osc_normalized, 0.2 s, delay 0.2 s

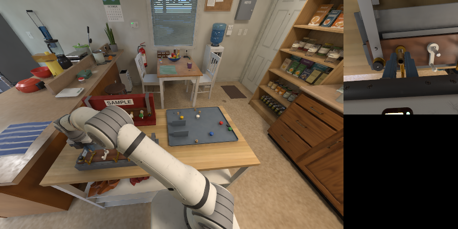R 417 574 122, 0 0 -100, -2 -100 0, 15. Base. Camera 6 140 731, 73 -9 -68, -12 -99 0

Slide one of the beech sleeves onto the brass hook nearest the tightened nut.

[0.000, 0.002, -0.055, 0.000, 0.000, 0.000, 0.82, 0.000, 0.000, 0.000]
